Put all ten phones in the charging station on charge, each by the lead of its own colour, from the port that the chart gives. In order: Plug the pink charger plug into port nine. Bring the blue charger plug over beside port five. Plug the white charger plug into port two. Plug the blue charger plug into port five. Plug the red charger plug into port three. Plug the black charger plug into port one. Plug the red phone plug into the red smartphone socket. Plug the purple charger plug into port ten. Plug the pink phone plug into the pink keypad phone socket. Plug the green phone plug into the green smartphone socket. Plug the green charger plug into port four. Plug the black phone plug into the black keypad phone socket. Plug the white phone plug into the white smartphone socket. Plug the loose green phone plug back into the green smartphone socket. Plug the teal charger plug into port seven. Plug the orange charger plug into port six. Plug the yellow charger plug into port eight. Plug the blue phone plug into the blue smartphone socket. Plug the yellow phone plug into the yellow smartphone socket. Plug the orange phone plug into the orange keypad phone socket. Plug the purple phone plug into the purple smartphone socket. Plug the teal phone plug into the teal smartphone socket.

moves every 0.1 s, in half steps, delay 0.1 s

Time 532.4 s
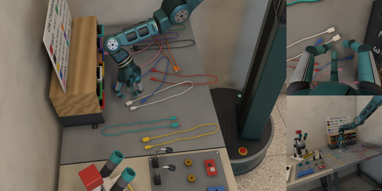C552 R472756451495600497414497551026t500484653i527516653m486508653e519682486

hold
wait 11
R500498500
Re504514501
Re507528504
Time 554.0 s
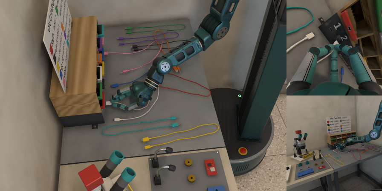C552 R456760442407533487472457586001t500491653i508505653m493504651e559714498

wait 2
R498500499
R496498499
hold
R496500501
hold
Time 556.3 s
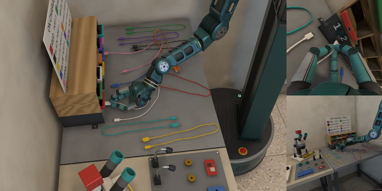C552 R455760442407533486472457586001t500491653i508505653m493504651e558714498

hold
Rt500502500m502499500
Rt500503500m503498500
R492498500t500504499m504497499
Rt500506497m506496497
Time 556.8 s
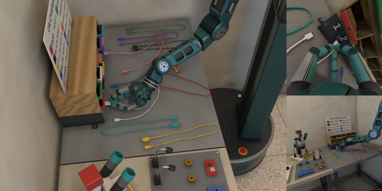C552 R455760442407534486472457586002t500490654i508505653m493504652e558714498

R490496499t500507496m508496496
R488498499t500508495m509495495
R486498498
R486500498t500502499m502499498
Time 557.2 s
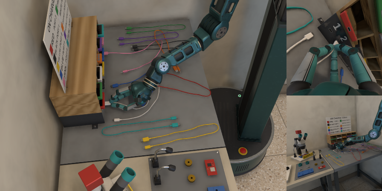C552 R455760442407534487472457586001t500490653i508505653m493504652e557713497

R486498498t500503499m503498498
Rt500505498
R486496498t500507497
Rt500508496
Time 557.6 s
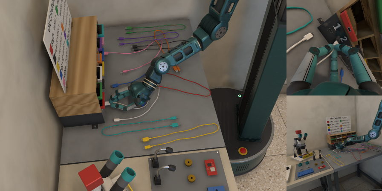C552 R454760442407534487472457586001t500490653i507504652m492504652e557713497

Rt500509496m503498498
hold
hold
hold
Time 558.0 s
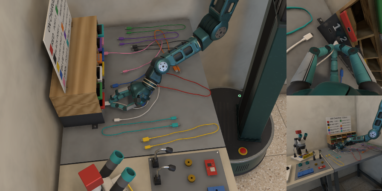C552 R454760442407534487472457586001t500491653i507504652m492505652e557713497

hold
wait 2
R486498498
R484498498
R482496497
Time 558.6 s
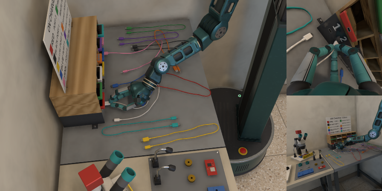C552 R454760442407534487472457586001t500491653i507504652m492505652e557713497

R482496497
R480498496
R482500497t500501499
R484498498
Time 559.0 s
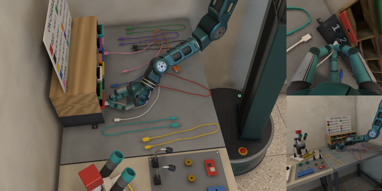C552 R453760442407534487472457586002t500490653i507504652m492505651e556713497

Rt500502499m503498498
R484496498t500504498
R484498498t500506498
Rt500507497
hold
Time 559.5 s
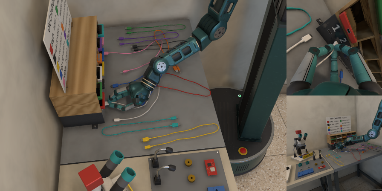C552 R453760442407534487472457586002t500490653i507504652m491505651e556713496

hold
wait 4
R488498499t500497500i504502501m498501502
R494500500t500491500i510506501m492504502
R498502501t500485499i515509501m487507502
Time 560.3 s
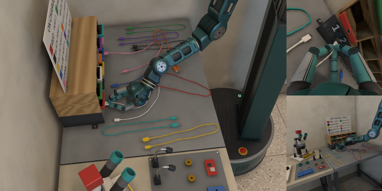C552 R453760442407533487472457586007t500487653i510506652m490506652e556713497

R503504503t500485499i511506500m487508501
R508502502t500494500i504502500m494503500
R508500500t500501500m500500499
R515498500
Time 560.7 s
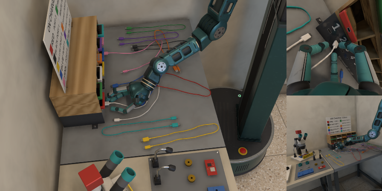C552 R454760443407533487472457586030t500476652i520511653m480512652e557713497

R522496502t500502500m502499500
R532492503t500501500
R536488504
R526492503
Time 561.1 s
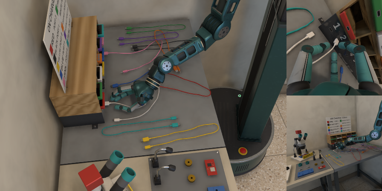C552 R460758443407533487472457586028t500478652i519511653m481511653e563715500

R510496501
hold
hold
hold
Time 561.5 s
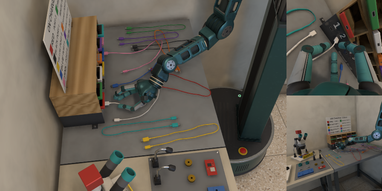C552 R461758443407533487472457586027t500478652i519511653m481511653e564715500

hold
hold
hold
hold
R514480510497502497500t500502500i498499500m501499500
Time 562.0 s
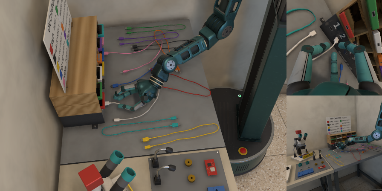C552 R461758443407533487472457586027t500478652i519511653m481511653e564715500

R529460523493506494500t500502499i496498498m504498498
R547462548490512485500t500505498i492495496m508495496
R558474568484520475500t500501500i498499499m502499499
R561486579481528464500t500503499i497498499m503498499
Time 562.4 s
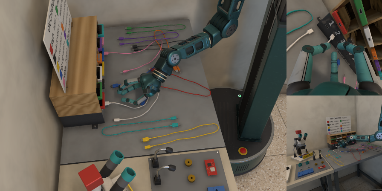C552 R468752450409540490474464590017t500481651i514508650m486508650e574717507

R558492581481536455500t500505498i494497498m506497498
R553498577483540451500t500498501i504502502m496502502
R550500574484542452500
R547500569486546453500
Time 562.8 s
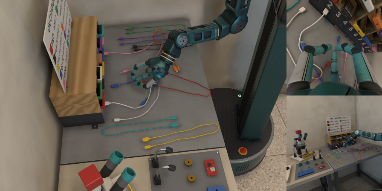C552 R482751469429570506493485599019t500481652i515509651m485509651e581717511

R546500567486548453500
R540498563488550455500
R539498561491552458500
R538500558493554459500
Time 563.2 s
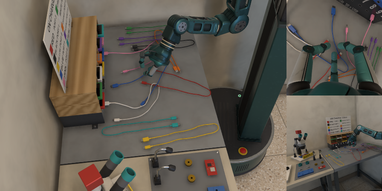C552 R491751482456588517520491598024t500480652i517510652m483510652e580717510

R538500558494554461500
R538502558494556461500
R538502558496556463500
R536502562498556464500
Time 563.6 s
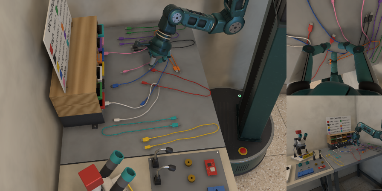C552 R500752494491597523554485583024t500480652i518510652m483510652e575717509

R539506561497556466500
R535516553498548470500
R527524543500534477500
R516518525501518488500
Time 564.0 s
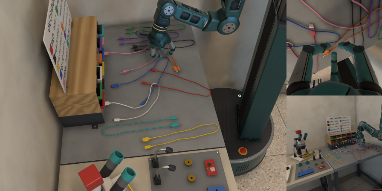C552 R509754506521596519575472559024t500480652i518510652m483510652e572717510

hold
hold
hold
hold
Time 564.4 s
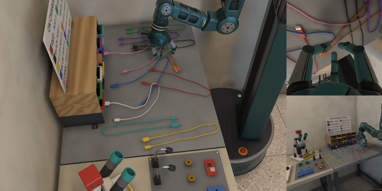C552 R510755508525595518577469555024t500480652i518510652m483510652e572717510

hold
hold
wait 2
R501514502
R503528505
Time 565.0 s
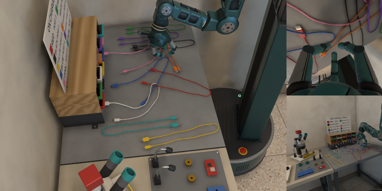C552 R510756508525595518577469555024t500480652i518510652m483510652e572717510

R505536505
R505534505
R503528503
R503520503
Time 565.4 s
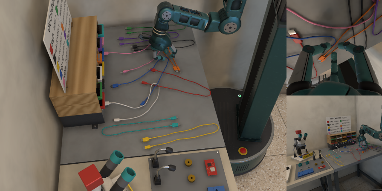C552 R511763509525595518577469555024t500480652i518510652m483510652e575717510

R512512510
R524504517
R529500523
R531500523
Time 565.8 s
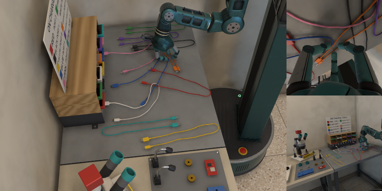C552 R515765513525595518577469556024t500480652i518510652m483510652e579717510

R531500523
R531500523
R531500523
R528500520
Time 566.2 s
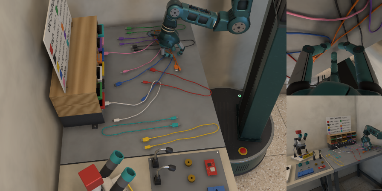C552 R522765517525595518577469556024t500479652i518510652m483510652e585717509

R512498510
R497494497
R488482492
R490468493
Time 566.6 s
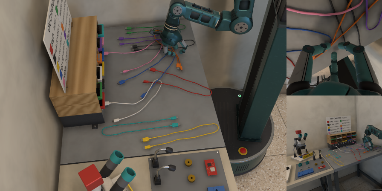C552 R522763518525595518577469556024t500479652i518510652m483510652e586717509

R495448496
R498438499
R500456500
hold
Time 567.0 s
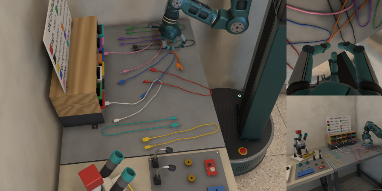C552 R522753517525595518577469556024t500479652i518510652m483510652e582717509

hold
hold
R473500484500486500500t500504500i496498500m504498500
R451502467502472501500
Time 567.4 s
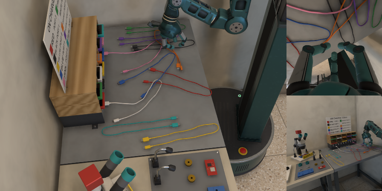C552 R520752516524595519575469558022t500480652i517510652m483510652e580717510

R439502460503454503500t500504500i496498500m504498500
R441502460503440505500t500502499i497498498m503498498
R442502461502432507500t500507497i491495495m510494495
R448502463502432507500t500501500i499499500m501499500
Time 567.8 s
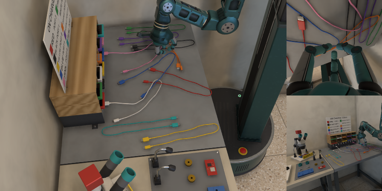C552 R507753508512595529547469583010t500486651i511506650m489506650e570717509

R450502465502432509500t500505498i494497497m506497497
R449502467501432511500t500509496i489494494m511494494
R449502467499432510500t500498501i502501501m498501501
R447500466497432512500t500500501i499499500m502499500
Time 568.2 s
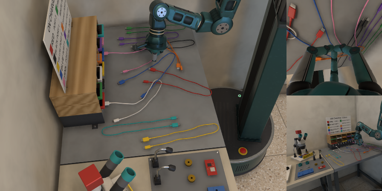C552 R495753501490595531503469595000t500490650i507504649m493504649e564716508

R445500466494432513500t500495503i506503504m494503504
R443502465492432512500m495503503
R439502464490432512500
R436502463488434511500
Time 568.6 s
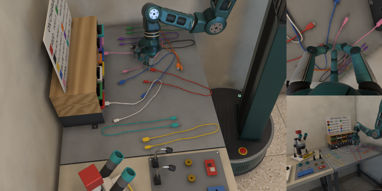C552 R483754493469594516459472587011t500486652i512507652m488507652e556714507

R427504458485436508500
R423508455484438504500
R430514460487452496500
R446518470491470489500
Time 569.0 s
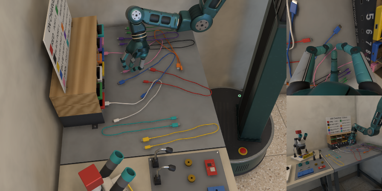C552 R467756483465593491427479565012t500485653i513507653m488507653e540708506

R471512484494484490500
R491504495
hold
hold
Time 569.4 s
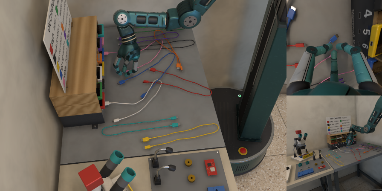C552 R464757481470595487422484560012t500485653i513507653m488507653e533704506

hold
hold
Ri505503500
hold
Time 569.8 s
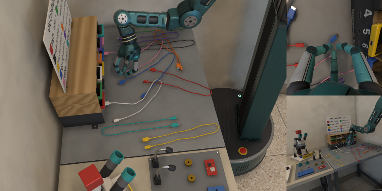C552 R464757481470595487422484560014t500485653i515509653m488507653e533704506

Ri505503499
Ri505503499
Ri505503500
Ri506504501
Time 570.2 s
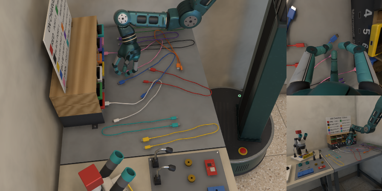C552 R464757481470595487422484560018t500485653i520512652m488507653e533704506

Ri507504501
hold
hold
hold
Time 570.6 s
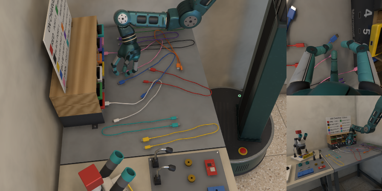C552 R464757481470595487422484560023t500485653i527515653m488507653e533704506

Rt500497500m497502500
hold
hold
hold
hold
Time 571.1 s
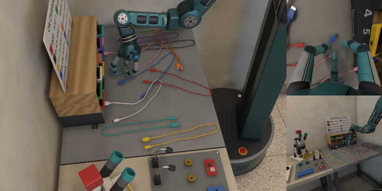C552 R464757481470595487422484560027t500482653i527515653m485509653e533704506

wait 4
R500510494506500493500
R497520487510500486500
R497526482511500482500
R497526482511500482500
